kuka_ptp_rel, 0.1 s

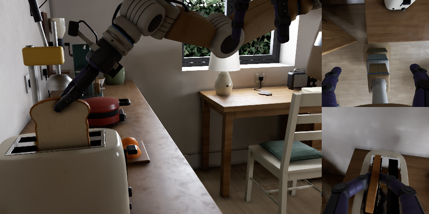R joints 62 0 -33 56 -30 -64 145, 678 -109 276, 70 8 -71, 11 -99 0, 3, tips 0 -10 145, 0 9 145. L joints 138 -10 -112 82 -65 51 -86, 347 14 404, 0 0 -100, 0 -100 0, 126, tips 0 75 146, 0 -74 147. Torso joints 697. Camera 599 473 412, -19 -95 -25, -98 20 -2

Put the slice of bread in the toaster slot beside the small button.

R: PTP_REL {A1 -0.80, A2 0.20, A3 -1.26, A4 -0.70, A5 1.62, A6 1.53, A7 -0.47}
R: GRIP(0.6)
